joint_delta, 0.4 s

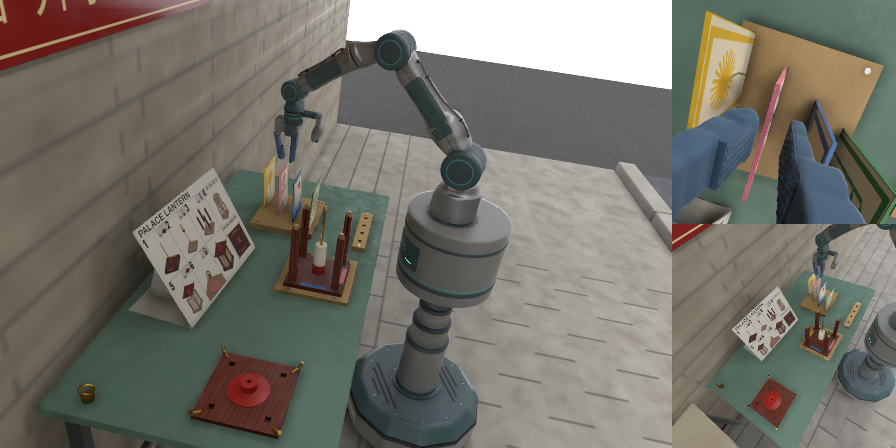R joints 38 37 89 0 53 -105, 507 -376 217, 1 0 -100, -91 41 -1, 20. Torso joints 236. Base. Camera 839 1304 985, -26 -82 -51, -96 24 11

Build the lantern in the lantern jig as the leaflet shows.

R495557462487511513494 B500500500
